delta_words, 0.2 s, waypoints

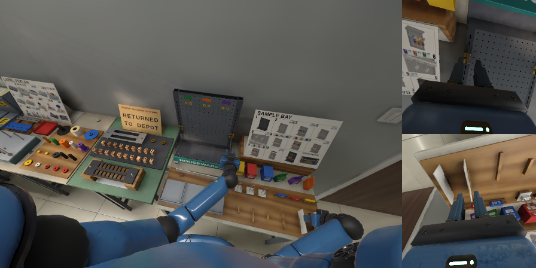R 522 834 140, 5 97 26, -98 0 20, 24. L 163 745 458, 18 45 88, -98 0 20, 26. Base. Camera 925, 0 78 62, 100 0 0

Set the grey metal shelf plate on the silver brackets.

R right 0 tipaway 0 L left 13 up 3 near 33 tipnear 2 cw 3 tipleft 3 B500501500
